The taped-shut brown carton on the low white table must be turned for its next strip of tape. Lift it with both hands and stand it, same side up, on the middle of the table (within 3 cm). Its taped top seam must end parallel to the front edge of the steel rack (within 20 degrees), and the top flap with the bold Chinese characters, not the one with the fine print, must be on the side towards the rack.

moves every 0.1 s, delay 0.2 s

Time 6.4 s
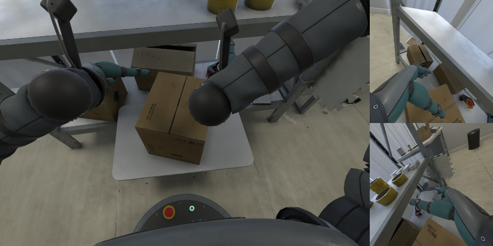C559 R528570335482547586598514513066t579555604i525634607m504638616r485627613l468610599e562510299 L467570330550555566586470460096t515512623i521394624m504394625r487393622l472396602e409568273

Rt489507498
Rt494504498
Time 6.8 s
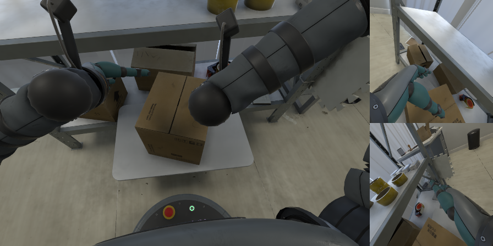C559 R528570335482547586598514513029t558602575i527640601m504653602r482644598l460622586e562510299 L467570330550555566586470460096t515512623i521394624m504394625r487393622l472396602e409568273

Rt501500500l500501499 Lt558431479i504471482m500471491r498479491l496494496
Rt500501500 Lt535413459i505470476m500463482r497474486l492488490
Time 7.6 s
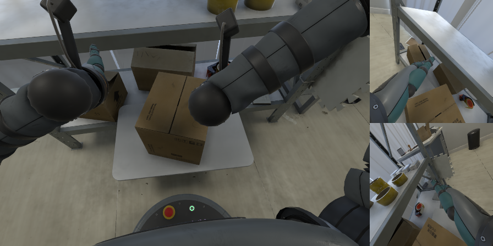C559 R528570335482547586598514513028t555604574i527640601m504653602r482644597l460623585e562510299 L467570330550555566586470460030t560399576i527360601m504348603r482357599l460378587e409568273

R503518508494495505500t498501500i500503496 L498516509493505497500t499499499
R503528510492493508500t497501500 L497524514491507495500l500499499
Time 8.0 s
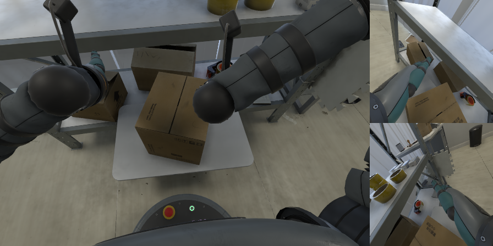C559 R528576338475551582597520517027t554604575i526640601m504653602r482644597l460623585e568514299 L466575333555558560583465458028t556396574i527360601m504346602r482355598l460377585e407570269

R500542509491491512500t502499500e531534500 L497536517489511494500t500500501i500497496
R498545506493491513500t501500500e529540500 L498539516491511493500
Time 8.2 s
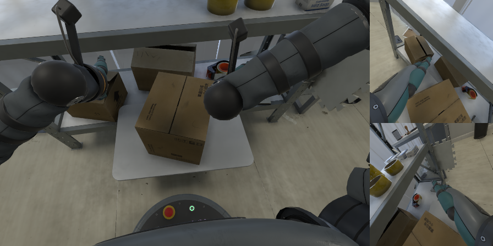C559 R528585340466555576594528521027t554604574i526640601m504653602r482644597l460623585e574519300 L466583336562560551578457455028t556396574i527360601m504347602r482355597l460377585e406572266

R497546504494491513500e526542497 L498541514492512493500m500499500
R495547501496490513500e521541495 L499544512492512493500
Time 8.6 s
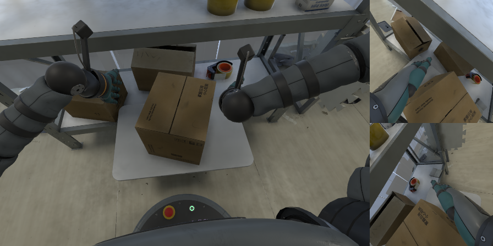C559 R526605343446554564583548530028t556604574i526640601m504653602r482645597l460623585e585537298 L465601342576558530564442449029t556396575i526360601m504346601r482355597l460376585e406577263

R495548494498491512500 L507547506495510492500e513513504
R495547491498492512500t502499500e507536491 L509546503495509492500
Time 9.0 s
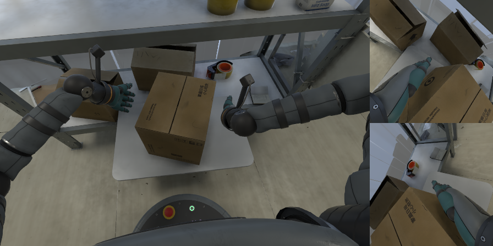C559 R522626341428544554568563539027t553605574i526640601m504653602r482645597l460623585e590553295 L468621345586550511548431446029t556396575i526360601m504346602r482355597l460376585e412582264

R499526492499495505500e500517495 L509525499497504495500
R498514495 L505513498
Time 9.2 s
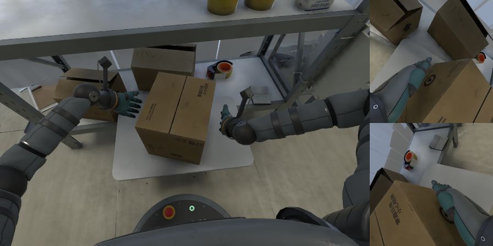C559 R521633339424541550562567541028t555604574i526640601m504653602r482645597l460623585e591557293 L470628345589545506541426446029t556396575i526360601m504346602r482355597l460376585e414584265

hold
L500500499500500500500
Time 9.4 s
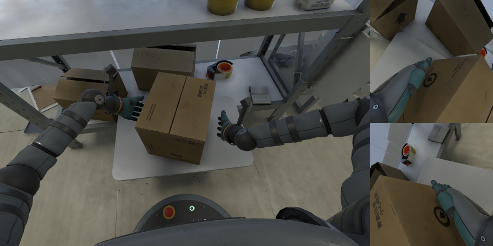C559 R521640337420538546557570543028t556604574i526640601m504653602r482645597l460623585e591562292 L472635345591541501535423447029t556396575i526360601m504346602r482355597l460376585e418587266

hold
hold
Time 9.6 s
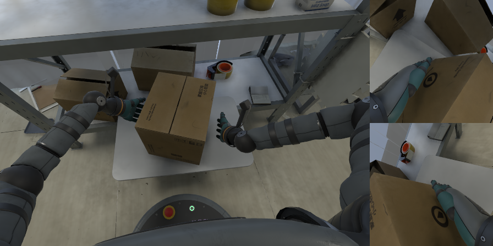C559 R521641337420538546557570543028t556604574i526640601m504653602r482645597l460623585e590562292 L472635345591541501535423447029t556396575i526360601m504346602r482355597l460376585e418587266

hold
hold
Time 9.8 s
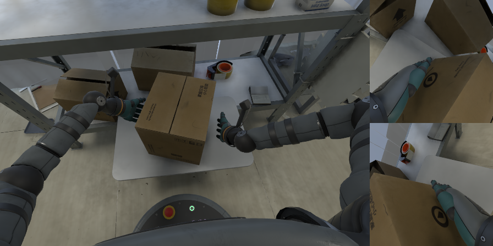C559 R521641337420538546557570542028t556604574i526640601m504653602r482645597l460623585e590562292 L472635345591541501535423447029t556396575i526360601m504346602r482355597l460376585e418587266

R500499499
L499498500
hold
L500499499
hold
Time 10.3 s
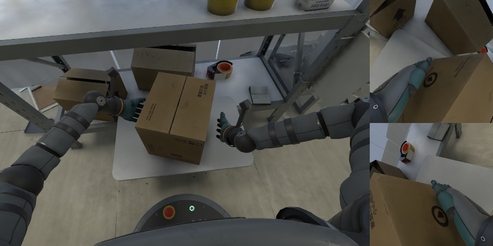C559 R521641336420538546557570542028t556604574i526640601m504653602r482645597l460623585e590562292 L472635345591541501535423447029t556396575i526360601m504346602r482355597l460376585e418587267

L500500499
R494502499 L505507499
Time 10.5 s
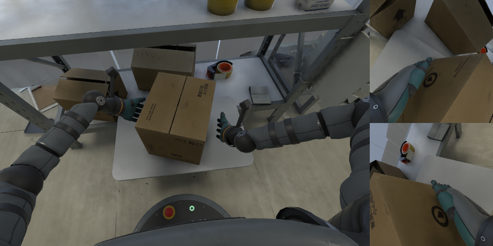C559 R521641337420538546557570543028t556604574i526640601m504653602r482645597l460623585e591562292 L472635345591541501535423447029t556396575i526360601m504346602r482355597l460376585e418587266

R484507498 L516521497
R477509498 L524525495
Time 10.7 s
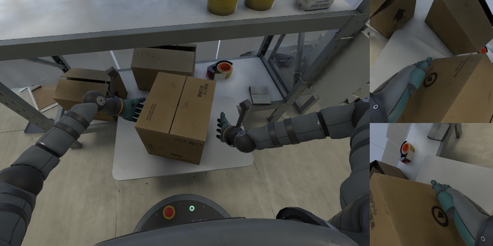C559 R520641337420538546557570543028t556604574i526640601m504653602r482645597l460623585e590563293 L473636345591541501535423447029t556396575i526360601m504346602r482355597l460376585e418587267

R476507500 L524517495
R480503502 L520507495
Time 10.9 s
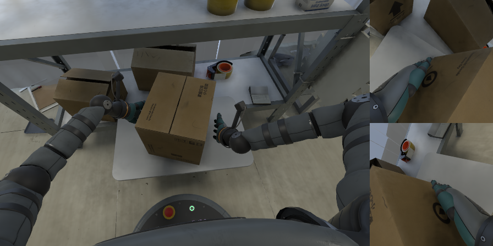C559 R515643336420538546557570543028t556604574i526640601m504653602r482645597l460623585e586566295 L478642344591541501535423447029t556396575i526360601m504346602r482355597l460376585e422590267

R485501501 L515502495
R489499501 L512500497
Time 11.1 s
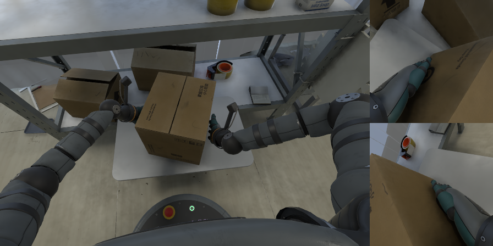C559 R510644337420538546558570542028t556604574i526641600m504653602r482645597l460623585e582567297 L482644343591541501535423447029t556396575i526359600m504346602r482355597l460376585e424591267

R488498501i500502497 L512499497i500499498
R488493501500498501500 L513494495500500499500i501499498
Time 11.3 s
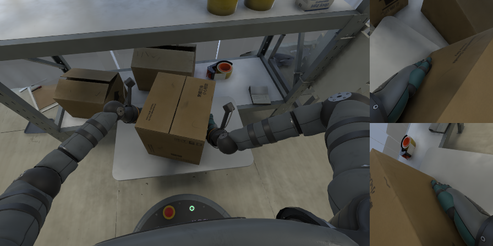C559 R509644337421539547559569542029t556604574i527642599m504653602r482645597l460623585e580568298 L483644343591542502537424447029t555396574i526357598m504346602r482355597l460376585e424592267

R488486501500496501500 L512487494i501499497
R489478502500492501500i500501497 L512480491500496500500t501500500i501499497
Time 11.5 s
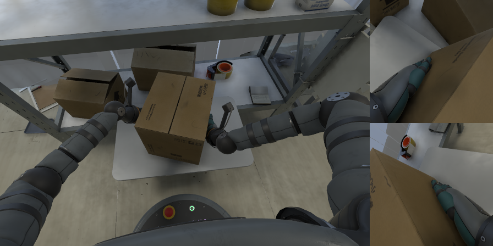C559 R509644337420538547558570542029t555604574i526643598m504653602r482645597l460623585e581567297 L484643343591542503537423448029t555396574i526357598m504346602r482355597l460376585e424592266

R490474501500486500500i501501497m500499501 L511474486500489500500m500503503
R490474501500481499500i501501497m500500501 L511476481500485500500i501499497
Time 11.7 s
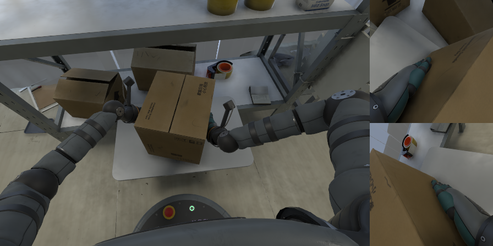C560 R509640337418537544556570544029t555604574i526643597m504653601r482645597l460623585e583564297 L483640342591542506539423449030t555396574i526357597m504346602r482355597l460376585e422591265

R489479501500480499500t501499501i501501497m500499501 L512482481501484500500t501501501i501500497m500502502
R488486500500480499500i501501496m500500501 L512487482501484500500m500499498
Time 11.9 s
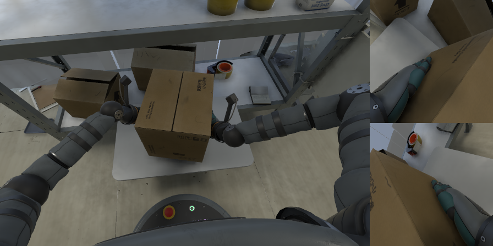C559 R509635337413537534550570550029t555604574i526644597m504654601r482645597l460623585e586559297 L483634339589542517545423454029t556396574i526356597m504347602r482355597l460376585e418591261

R487489498500479499500i501501496r500499502 L513490482500483500500t501501501m501500499
R487491498500479499500 L513492482500483500500i500501502e508512489
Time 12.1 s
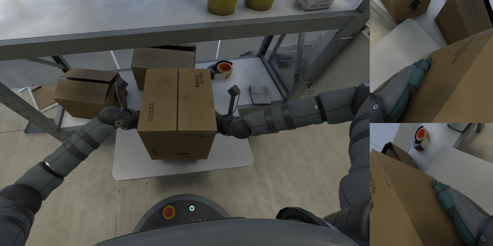C559 R509632338410537522543571557030t555604574i527645596m504654601r482645597l460623585e588555296 L483632336586542529550423460029t556396574i527357596m504346602r482355597l460376585e416593256

R486493497500480499500i500499502m501497503 L513494483501483500500
R485496496501479499500t502499502i500500501m501496504r500499501 L513496484501483500500t500501501i499502504m500500501
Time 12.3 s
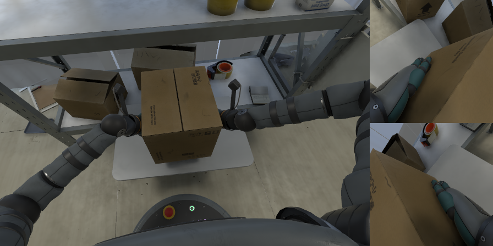C559 R509631338407537509534571562030t555605574i527644594m504654601r482645597l460624585e588552296 L483631332582541540555423468029t556396574i527357595m505346601r482355597l460376585e417595253

R485498495501479499500i499499502m500497502 L514498485500483500500t500501502i500499500e527523487
R484501494500479499500i500499502m500499500 L514501486500483500500i500501501e535525484
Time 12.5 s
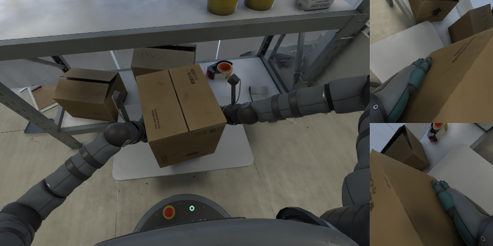C559 R508630338407537497526570566030t555604574i527644595m504654602r482645597l460624585e587550297 L484630329575541551559423475029t555396574i527357596m505346601r482355597l460376585e419598249

R484503492500479499500t502498501 L514503487500483500500i500501501e539524482
R483506491500479499500t501499502m501498502r501499502e484509509 L513505488500483501500t501502501m500500499e542521482
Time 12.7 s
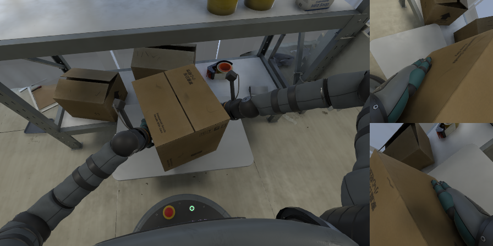C559 R507630338408537485516570569030t555604574i527644596m504654601r482645597l460624585e585550299 L484631326568541561561423484030t555396574i527356596m505346601r482355597l460376585e425603244

R483508490500479499500t503498502l500498502e485515507 L513507489500483501500t502502501m500501500e544518482
R483511489500478499500i499499501l500499500e483519507 L513510490500483501500t501502501e542514484
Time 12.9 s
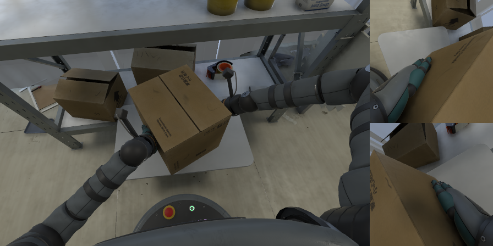C559 R506631338411537472507570571030t554604574i528644596m505654601r483646596l460624585e583552300 L485632323559541570563423492030t555396574i527357597m505346602r482355597l460376585e432608238

R483515488500478498500i499499501r500497503e479522508 L513513491500483501500t502502501i499500501e541510486
R484518487500481498500t504498501m500498502r500497503e479523506 L512515493500485501500t503502501m499501502e538507487
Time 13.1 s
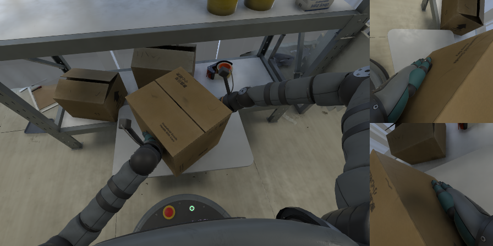C559 R505633338414537464500570571029t555604574i527644596m505653601r483645597l460622586e582554300 L486634321551541575563423499030t555396574i527356597m505347601r483355597l460376585e436610236

R486519486500486499500m499498503e482522503 L510516498500490501500t505502501e534504488
R489516486500491499500i499499501r499500500e488517501 L507513502500495501500e525502494
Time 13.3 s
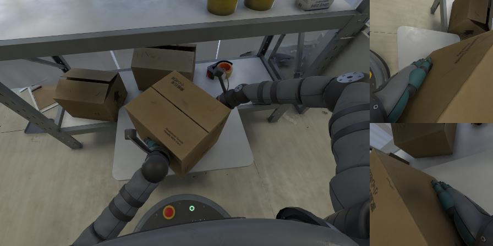C559 R504637337422537451489570571029t555604574i527644596m505653602r483644598l460623585e577561302 L487638317539541583563423508031t555397574i527356596m505346601r483355597l460376585e447612229

Rt504497502 Lm500501501e514501501
Rm499500501r499500500 L505500506t500501501r500501501
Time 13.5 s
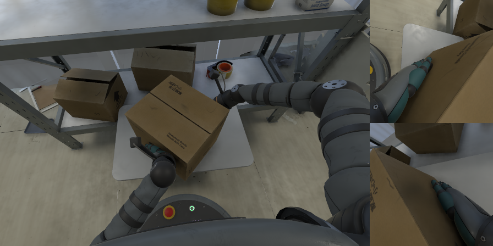C559 R503641337424537447485570570029t556604574i527644596m505653602r483645598l460623585e574565302 L487641316535540584562423511031t557397574i526356597m504346602r482355597l460376585e451613225

R491501488t503498502i499499502r499500500 Li500501500
Lt500500501
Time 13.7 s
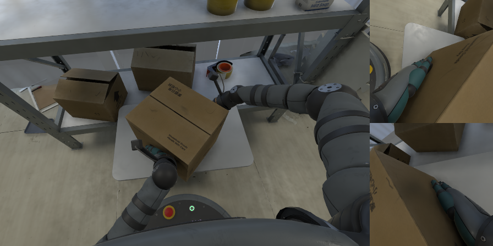C559 R503641337424537447485570570030t556604574i527643596m505654602r483645597l460623585e574566301 L487642316535540585562423511031t557397574i526356597m504346602r482355597l460376585e452613224

Rr500500499 Lt500500501i501501500r500501501
Rt504497501i500500501r500499500 Li501500499
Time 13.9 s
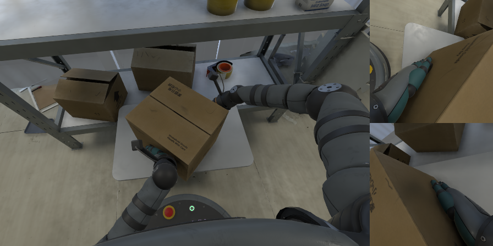C559 R503641337424537447485570570030t556604574i526644597m504654602r482645597l460623585e574566302 L487642316535540585563423511030t556397574i526357597m504347602r482355597l460376585e452613224

Rt502498501i500499501 Li502500498r500500501
Ri500497503m500499501r500499502 L505498507499501500500r500499500
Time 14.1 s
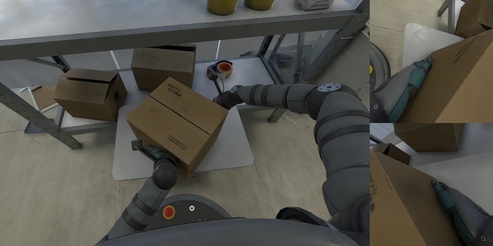C559 R503641337424538447486570570030t556604574i526644596m504654602r482645597l460623585e574566302 L487642316535540585563423511030t557396574i525357598m504347602r482356598l460376585e452613224

Ri500495505r500500501l500501500 Li503499498
R491502487i500499500r500499502l500500501 L504499507i503500497r500500499
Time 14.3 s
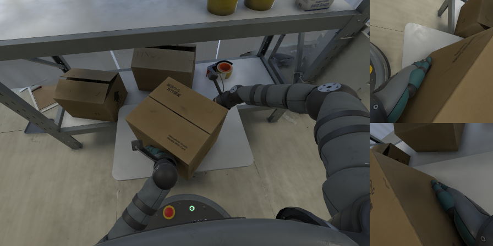C559 R503641337424538447486570570030t556604574i526643597m504654602r482645597l460623584e574566302 L488642316535540585562423511029t556396574i525357598m504347602r482355598l460376585e452613224

R491506487m499500499r500499501 L504503507t499501502i503499496
R492508489i500500499m499499500 L503507504i502498495r500502502
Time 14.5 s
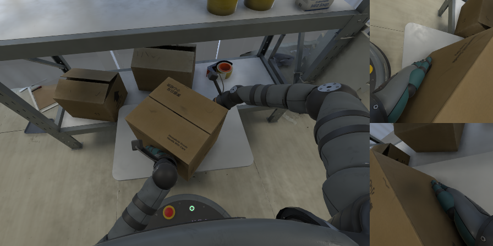C559 R503641337424538447486570570030t556603575i526643598m504653603r482645597l460624584e574566302 L487642316535540585562423511030t556396574i527356597m504347602r482355598l460376585e452613224

R498506496i500500499m499500499r500500499e495511498 L498504498i500500499r500499499
R504502503499499500500i500500499m499500498r500500499 L493500493499502500500i499502503r500499498e495499492
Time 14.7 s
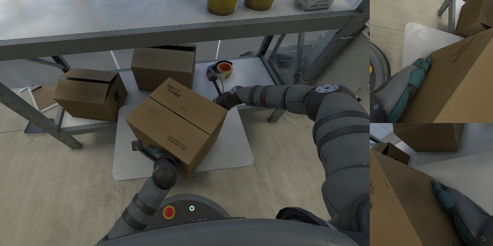C559 R503643337425538447486570570030t556603575i526643598m504653603r482645597l460623585e573567301 L487644316535541585562423512030t555396575i528356594m504347602r482356599l460376585e452612224

R511501507499504499500t500500501i501500498m500501497r500501500 L487500491498506499500i498502503r500499497e486498490
R516499508499509498500t499501500i500499499m500503495 L482501491498511499500t500499499i499502503r500499498e478496488
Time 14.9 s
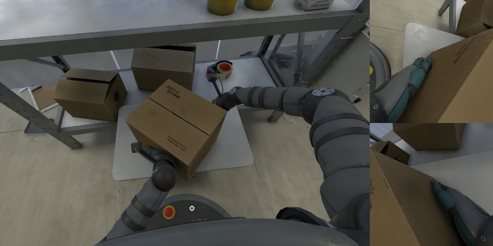C559 R504644337425537445485571569029t557602575i526641600m504651605r482645597l460623585e573569301 L486644314536541584562423511030t555397576i528357595m504347602r482356599l460376585e451612222

R521499506499514498500t498502499m501503496 L477500494498515498500i499501502r500499499e473494488
R525499503499517498500i500503496 L474500496497517498500e471492490
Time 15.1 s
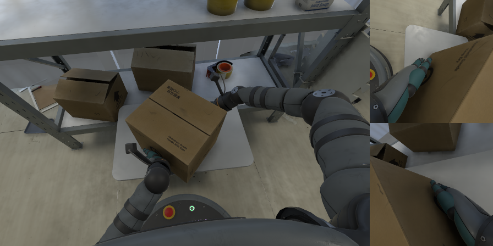C559 R506644339423538449488571569029t558602576i526641601m504651605r482646597l460623585e573569301 L484644313540542582562422509030t555397576i527357596m504347602r482356597l460376585e449612221

R526499499498518498500r500500499 L474499499497518498500t501500499i500499500e470492497
R524499495498519498500t501500500m500503496r500501499 L475499503497519498500e464490507
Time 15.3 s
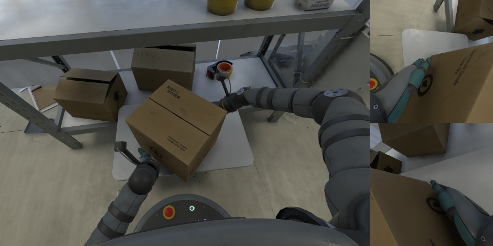C559 R512644341417539460500572569027t556604575i526639602m504651605r482645597l460623585e580566298 L477644311553542573562421501029t556396575i526358598m504347602r482355597l460376585e440610217

R522499492498519499500r500499500 L476499508498519498500t500500499i500499499
R520500488498518499500t499500500r500499501 L478500512498519499500t499500500m500499500
